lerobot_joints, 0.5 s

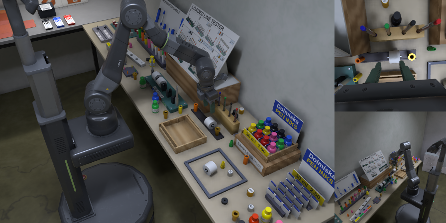R joints 21 32 89 5 49 -24, 513 -226 119, 18 0 -98, 1 -100 0, 46. Torso joints 404. Base. Camera -170 -1174 1088, 33 68 -65, 89 -45 -1
{"j1.pos": 20.8, "j2.pos": 32.3, "j3.pos": 89.0, "j4.pos": 5.1, "j5.pos": 49.2, "j6.pos": -24.4, "grip.pos": 42, "t1.pos": 404.3, "forward.pos": 0.0, "left.pos": 0.0, "turn_left.pos": 0.0}

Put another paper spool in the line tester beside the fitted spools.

{"j1.pos": 22.3, "j2.pos": 35.3, "j3.pos": 88.2, "j4.pos": 5.2, "j5.pos": 47.0, "j6.pos": -26.1, "grip.pos": 42, "t1.pos": 404.3, "forward.pos": 0.0, "left.pos": 0.1, "turn_left.pos": 0.0}
